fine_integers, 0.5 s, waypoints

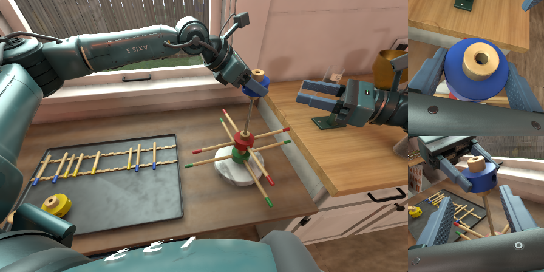R 543 -55 376, 19 98 -7, 98 -19 0, 56. L 572 59 358, 43 -68 -60, -85 -53 -1, 67. Base. Head 21 45. Camera 105 29 610, 66 25 -71, 36 -93 0
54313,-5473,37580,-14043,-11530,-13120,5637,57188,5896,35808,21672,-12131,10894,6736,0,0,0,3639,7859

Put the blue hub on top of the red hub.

54307,-5474,37583,-14042,-11531,-13121,5637,57183,5930,27470,21662,-12269,10804,5468,-11,6,3,3614,7854
